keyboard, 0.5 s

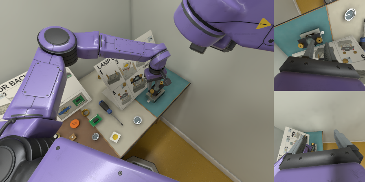R 201 210 319, 48 62 62, 79 0 -62, 94. L 86 535 394, 0 100 0, -96 0 -29, 34. Base. Head 18 56. Camera 676, 0 83 56, 100 0 0

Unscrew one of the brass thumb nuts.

L> f27 w1
